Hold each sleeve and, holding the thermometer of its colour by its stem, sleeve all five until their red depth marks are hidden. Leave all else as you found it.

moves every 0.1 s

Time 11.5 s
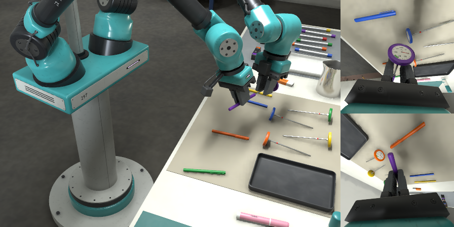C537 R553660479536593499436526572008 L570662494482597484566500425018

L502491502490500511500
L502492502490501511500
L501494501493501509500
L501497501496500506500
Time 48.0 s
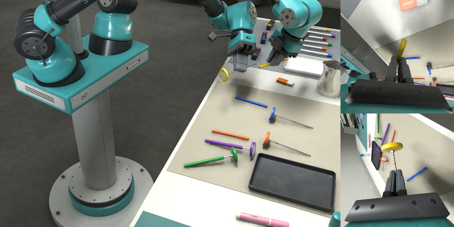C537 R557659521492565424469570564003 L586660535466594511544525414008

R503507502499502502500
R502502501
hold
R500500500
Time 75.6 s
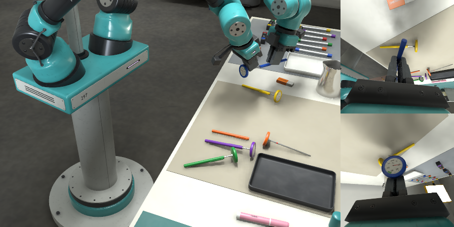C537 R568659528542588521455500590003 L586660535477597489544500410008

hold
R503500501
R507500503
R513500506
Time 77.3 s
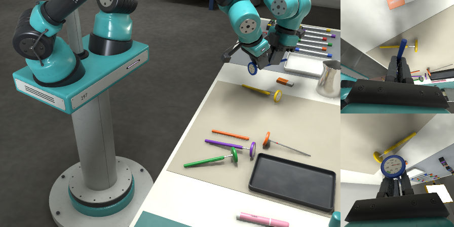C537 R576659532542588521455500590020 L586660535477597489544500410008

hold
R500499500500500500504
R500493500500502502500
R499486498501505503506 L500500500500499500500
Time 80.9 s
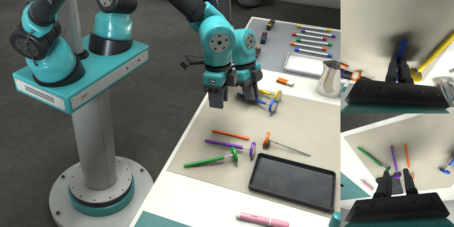C537 R534655468510599496540500592030 L569685517526593475571499571008

L500506500
L501502501500499500516
hold
hold
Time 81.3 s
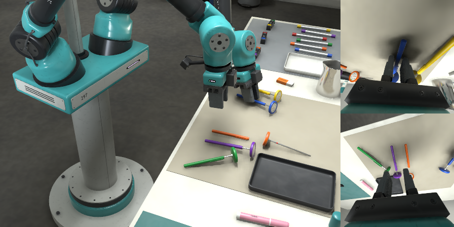C537 R534655468510599496540500592030 L569686518526593475570500572023

hold
hold
hold
R506502500500500500497 L500493500
R513505498 L500485499
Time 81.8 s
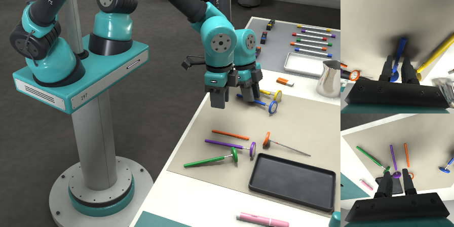C537 R536655468510599496540500592027 L570684518526593475570500572024

R523509496500500500495 L500473499
R533512494 L500463500
R541516494 L500462500
R543516493 L500469500
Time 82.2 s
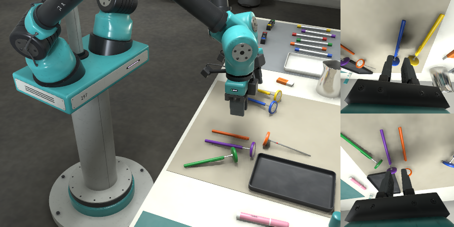C537 R551661465510599496540500592022 L569669518526593474570500572024

R546517493 L501478500
R545517493 L500487500
R544518493
R540515493
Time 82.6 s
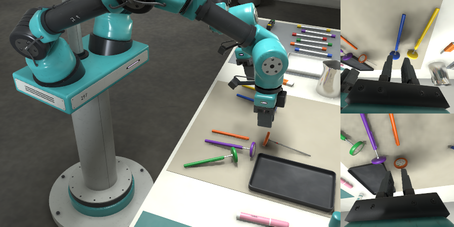C537 R570668462509599496540500592022 L569664518526593475570500572024

R535513494 L500500500
R527510495
R519507497
R511505498
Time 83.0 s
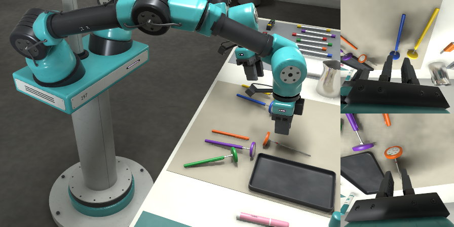C537 R580672461509599496540500592022 L569664518526593475570500572024

R505501499
hold
hold
hold
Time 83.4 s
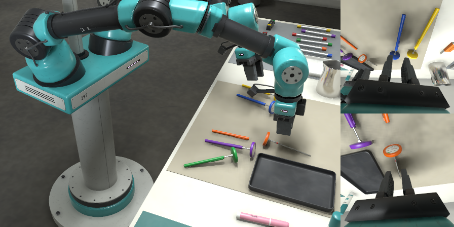C537 R581672460510599496540500592022 L569664518526593475570500572024

R499506500
R499514500
R498523500500500501500
R497529500500499501500
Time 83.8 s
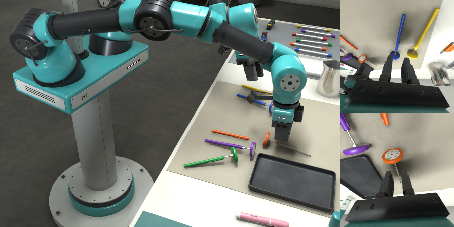C537 R581680461509600496539500592022 L569664518526593475570500572024

R497528500
R498521500
R500514500
R500509500
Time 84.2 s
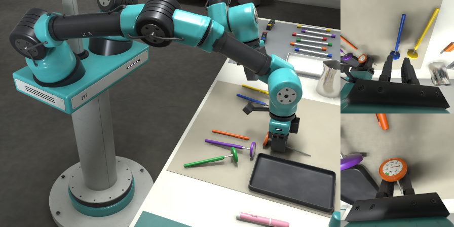C537 R580688461509600496539500592022 L569664518526593475570500572024

R500504500
hold
hold
R500501500500500500492
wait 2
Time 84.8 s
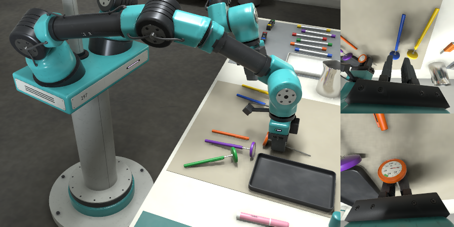C537 R580689461509600496539500592014 L569664518526593475570500572024

hold
R500501499500500500486
hold
hold
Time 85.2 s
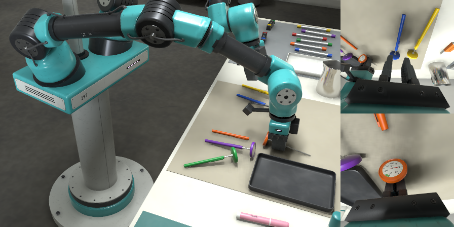C537 R580689461509600496539500592003 L569664517526593475570500572024

hold
R500497500
R500491500
R499480500
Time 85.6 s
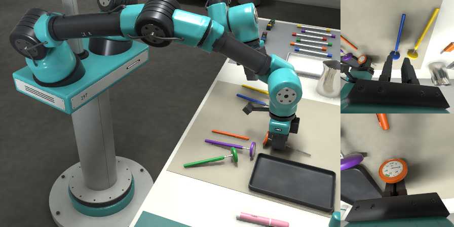C537 R580687460509600496539500592003 L569664518526593475570500572024

R495468500
R485464497 L498501497
R470468493 L495501493500498500500
R460474491 L490502485500495501504
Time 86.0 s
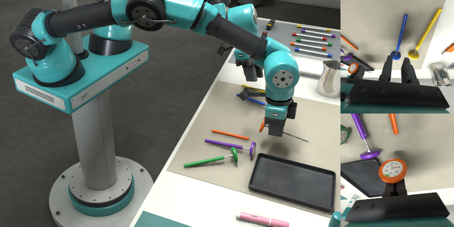C537 R573673459509599496539500592003 L568665516526593475569500573024

R456476490 L482504476501493502500
R456478490 L477506469502491503500
R456477490 L473506464502489503500
R457478490 L472507462501488503500
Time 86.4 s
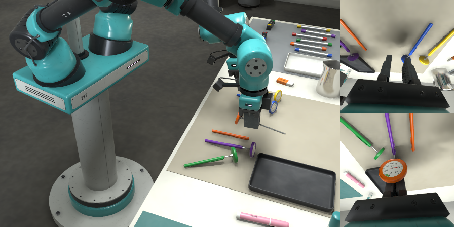C537 R556664455510599496539500592003 L560667506526594480560501580028

R456478490 L471507461501488503500
R456478490 L472507463502489502500
R456478490 L473506465502489502500
R457478491 L476506469501490502500
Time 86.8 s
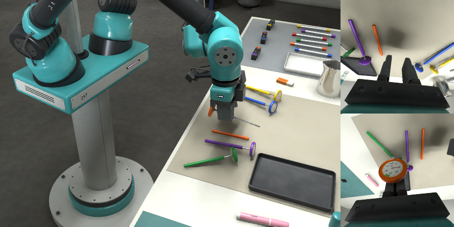C537 R534653450509599496539500592003 L546670487525596487543501590028

R458478491 L480505473501492501500
R463481491 L486503481501495501500
R469484492 L491502488501497501500
R477488495 L495501493500498500500
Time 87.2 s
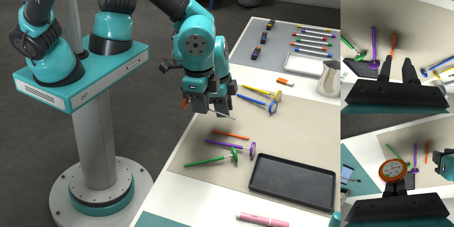C537 R519646447509599496539500592003 L540671479524597491535500594028

R485493497
R492496499
hold
hold
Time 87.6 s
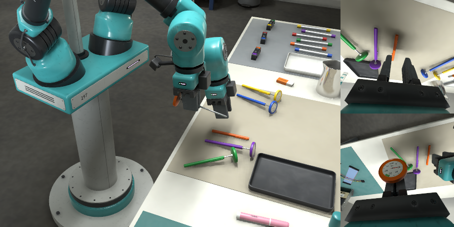C537 R514643446509600496539500592003 L539672478525596491534500594028

hold
L503506498
L506513495500499501500
L510522492
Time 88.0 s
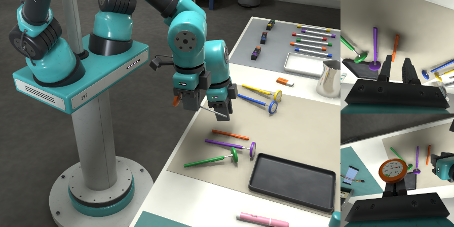C537 R514643446509600496539500592003 L540674477524597491534500594028

L513528490
L512527492
L509522495500500500500
L506515497
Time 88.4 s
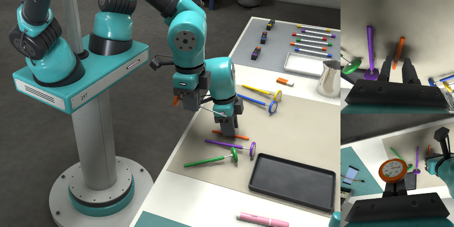C537 R514643446509600496539500592003 L545685473524597492533500594028

L502510499
L500504500500500500500
hold
hold
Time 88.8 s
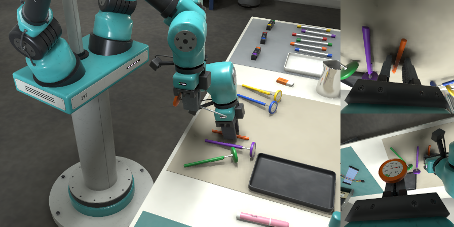C537 R514643446509600496539500592003 L546688473524597492533500594028

L500501500500500500492
L500500500500500500472
hold
hold
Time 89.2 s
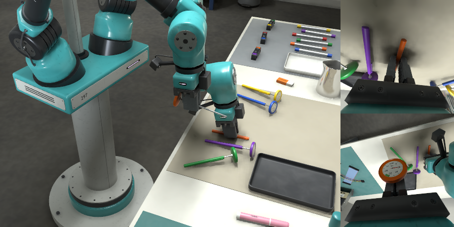C537 R514643446509600496539500592003 L546688473524597492533500594009

hold
L500499500
L500493500500502500500
L500485500501504500500
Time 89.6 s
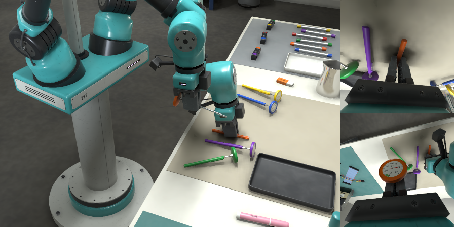C537 R514643446509600496539500592003 L546687473523597492534500594008

L501475502502508501500
L503469506502513502500
R504501505499497499500 L507473512503516502500
R508503510497494497500 L510482518503518502500
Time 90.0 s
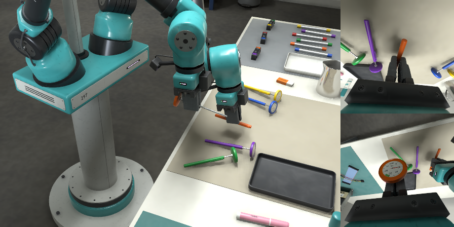C537 R514643447510599496537500593003 L547675476520598491551498586008

R513504517495490495500 L512489521503518502500
R517505523494487494500 L513491521503518502500
R519506527494485494500 L513495522502519502500
R519506527493485494500 L513496522502519502500
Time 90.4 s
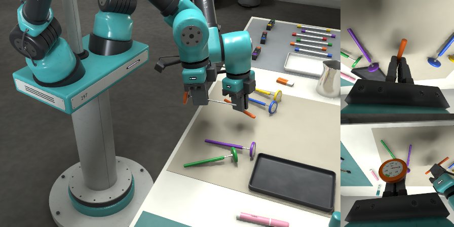C537 R521645456519598490520506598003 L553671485514598489573497568008

R519506526493485494500 L513498522502518502500
R520506525492485494500 L513498522501519502500
R520505525492486494500 L513498522501519501500
R519505526491486494500 L513497522501519501500
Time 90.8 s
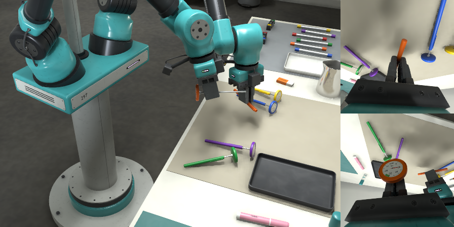C537 R530648467530594484499517599003 L558670495508599488590498544008

R519506526491486494500 L513496522501519502500
R519506526491486494500 L513496522501519502500
R519506525490486494500 L513495522500518501500
R519505525489487495500 L512495522500518501500
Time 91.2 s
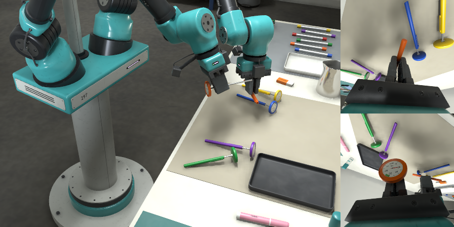C537 R538650479541588478480532593003 L564668504502599487598500517008

R519505526489487495500 L513495522500519501500
R519505526489487495500 L513495522499519501500
R519505525489488495500 L512496522499519502500
R520506526488488496500 L513495522499519502500
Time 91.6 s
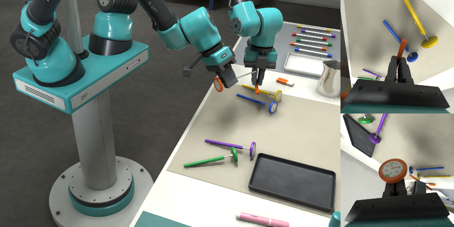C537 R547653491552581472466549580003 L570666514496599486599502488008

R519505525487488496500 L513495522498519501500
R519505526487488497500 L513495522498519501500
R518505524488489497500 L513495522498519501500
R516504521489490497500 L513495522498519501500
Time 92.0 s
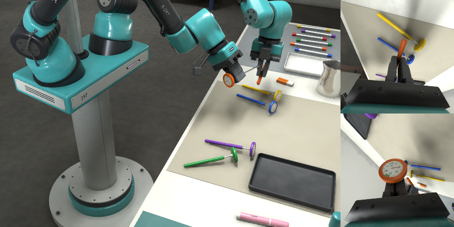C537 R555655501561572468456565562003 L575664523490598484592503460008

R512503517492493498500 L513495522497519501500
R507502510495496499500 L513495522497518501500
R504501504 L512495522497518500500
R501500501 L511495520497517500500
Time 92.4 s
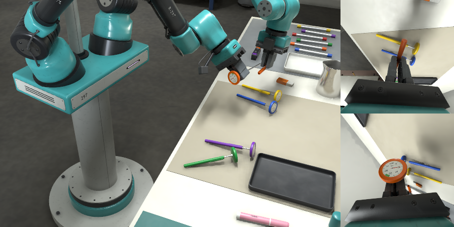C537 R558656507565568466453571553003 L580662532485597483579502439008

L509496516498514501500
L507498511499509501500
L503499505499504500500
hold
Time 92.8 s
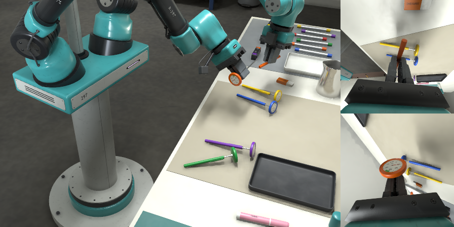C537 R558656507565568466453571553003 L584660538481597483567500425008

hold
hold
R499504503498502502500
R498510506496505504500
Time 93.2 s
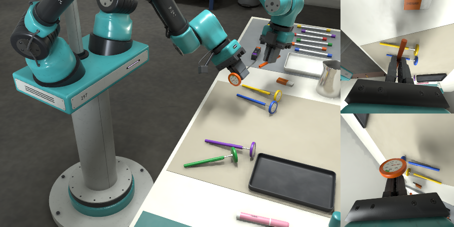C537 R558657507564569465453571553003 L584660538481597483567500425008

R498516509495508506500
R497518511494509506500
R500513511495507505500
R503506508 L500500500500501500500
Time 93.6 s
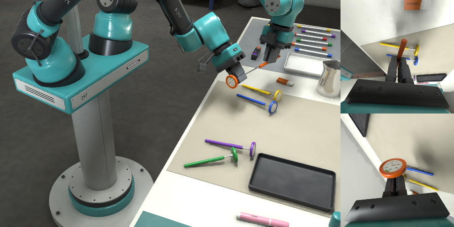C537 R558663512553570453453571553003 L584660538481597483566500425008

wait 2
R500500500
hold
R500500501
R501500502
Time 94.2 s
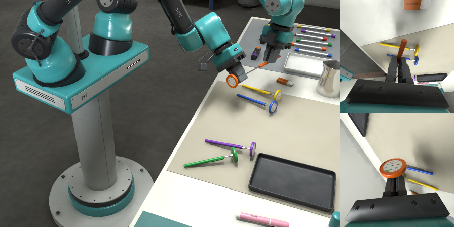C537 R558663513553570453453571553003 L584660538481597483566500425008

R502501503500501500500
R504501504
R506500506
R508499508
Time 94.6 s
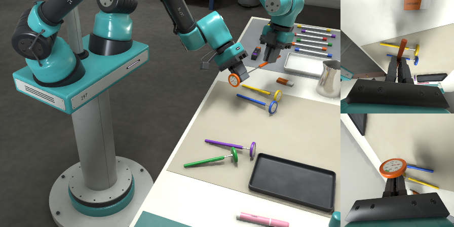C537 R560664514552570452454571553003 L584660538481597483566500425008

R511500510
R516500514
R521500518
R522499519
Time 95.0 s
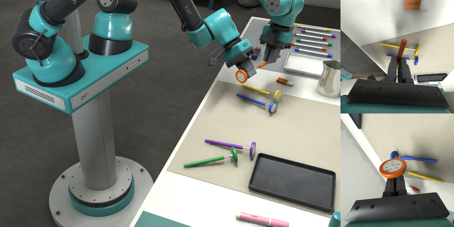C537 R568664521552571452454571553003 L584660538481597483566500425008

R519500517
R514500512500501499500
R509500508
R504499503500500500500
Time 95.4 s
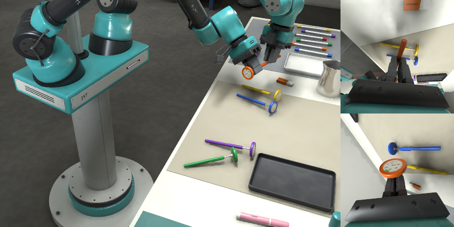C537 R573664526552570452454571554003 L584660538481597483566500425008

R502500501
hold
R500500500
R500500500500500500515
hold
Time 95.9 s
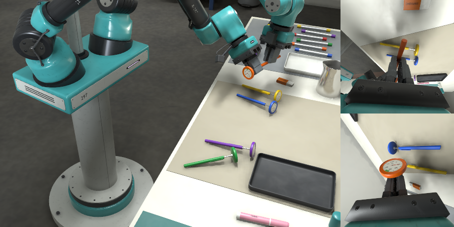C537 R573664526553570452454571554008 L584660538481597483566500425008

hold
hold
hold
R499499501502497498500
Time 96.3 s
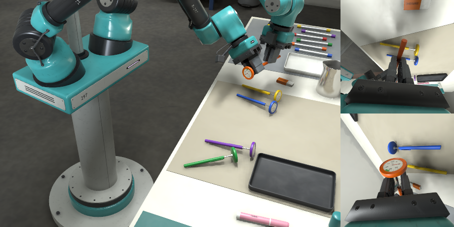C537 R573664526553570453454571554018 L584660538481597483566500425008

R498497502504493495500
R497495502506490493500
R496494503508488491500
R495495504509487490500
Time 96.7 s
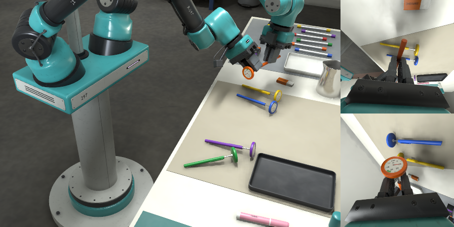C537 R572661527567567469454571553018 L584660538481597483566500425008

R495495503508487491500
R496496502507489493500
R497498501505493496500
hold
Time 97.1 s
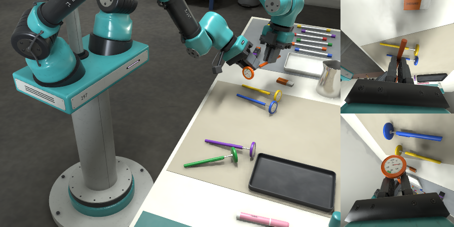C537 R570660528576563483453571553018 L584660538481597483566500425008

R500500500501499499500
hold
R500500500
hold
R498499499
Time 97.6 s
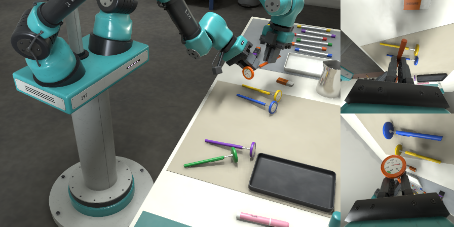C537 R570660528577562484454571553018 L584660538481597483566500425008

R497499499
hold
hold
R500500499501500500482
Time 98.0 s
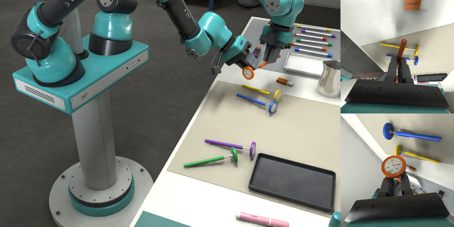C537 R570660528577562484454571554018 L584660538481597483566500425008

hold
hold
hold
R501500501
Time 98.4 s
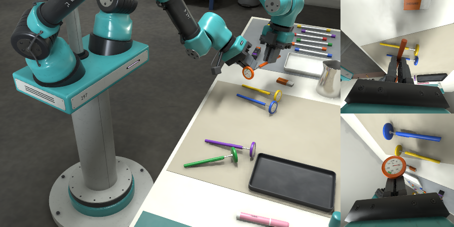C537 R569660528577562484454570554003 L584660538481597483566500425008

R504500504
R508500508
R512500511
R513500512
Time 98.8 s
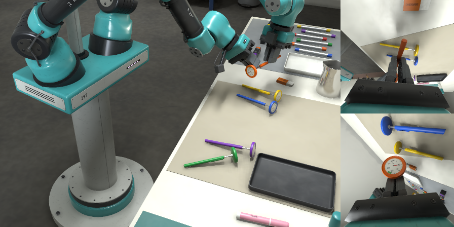C537 R573660531576563484454570554003 L584660538481597483566500425008

R511500510
R507500506
R504500504
hold
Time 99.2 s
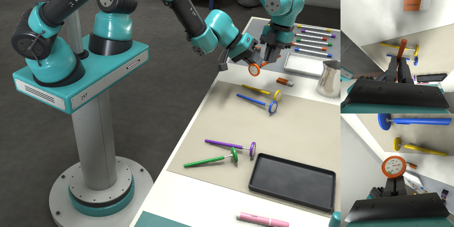C537 R575660533576563484454570554003 L584660538481597483566500425008

hold
hold
R501500501500500500510
R500500500500500500517
hold
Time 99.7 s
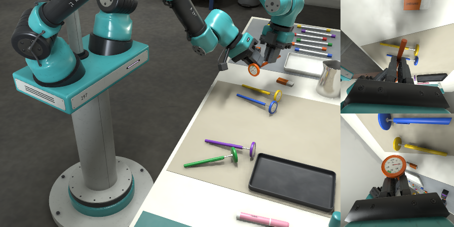C537 R575660533576563484454570554018 L584660538481597483566500425008

hold
hold
R499500500500500500514
R496496503501500503500
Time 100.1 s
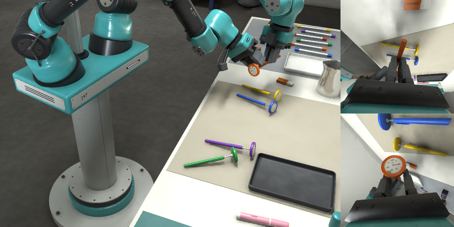C537 R575660533576563484453570554033 L584660538481597483566500425008

R493492506501500507530 L500500499
R488489507502500511500 L498501496500501500500
R484487505503500514518 L495502491500503500500
R481490492503500514500 L491503481500507501500
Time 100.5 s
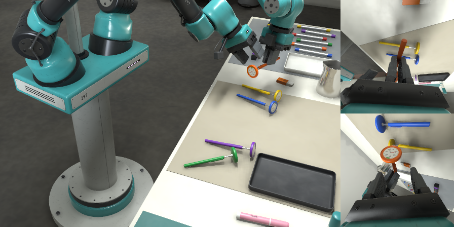C537 R569654535564576487442559556060 L582661535480597484563500423008

R478497475503500514500 L486506471500510501500
R476501464503500513500 L482508464500512501500
R476502462502500512500 L481507462500513501500
R476503460501500511500 L481508461500514502500
